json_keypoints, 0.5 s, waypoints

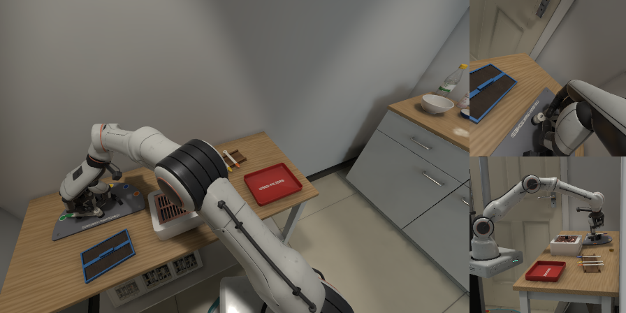R 423 632 33, 0 6 -100, -50 87 6, 0, tips 24 52 155, 26 80 157, 9 64 89, -15 60 80, -31 59 72. Base. Camera 22 154 671, 70 -4 -71, -6 -100 0
{"arm": {"points": [423.5, 624.5, 153.2, 428.1, 623.5, 32.9, 418.2, 640.8, 34.0], "thumb": [24.3, 52.2, 154.7], "index": [25.8, 79.5, 156.8], "middle": [9.1, 64.0, 89.4], "ring": [-14.6, 60.2, 79.7], "little": [-31.3, 59.1, 72.0]}, "base": [0.0, 0.0, 0.000]}

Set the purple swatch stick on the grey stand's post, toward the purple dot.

{"arm": {"points": [423.2, 624.3, 149.2, 427.8, 623.4, 28.9, 417.9, 640.7, 30.0], "thumb": [25.4, 61.2, 150.4], "index": [27.1, 70.7, 152.1], "middle": [9.1, 64.1, 89.5], "ring": [-14.9, 60.5, 79.4], "little": [-30.7, 59.1, 71.8]}, "base": [-0.1, 0.1, 0.000]}
